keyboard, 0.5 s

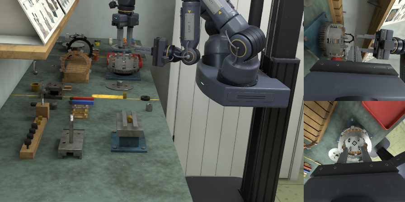R -89 367 1769, 0 100 1, 66 -1 75, 40. L -32 384 1752, -95 0 32, 0 -100 -1, 1. Base. Camera 507, 2 33 94, 100 -7 0

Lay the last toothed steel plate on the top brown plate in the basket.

R> f7 L> x1
